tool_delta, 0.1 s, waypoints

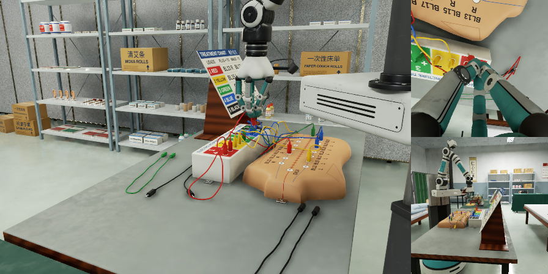R 134 183 913, -1 100 0, -91 0 -41, 9, tips 0 -9 150, 5 1 150, 6 13 149, -9 12 147, -13 -3 146. Base. Camera 395, 0 27 96, 100 1 0

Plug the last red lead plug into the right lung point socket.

R533464526501501500508t500528480i464509474m480469474r520473477l529509479 B500501500
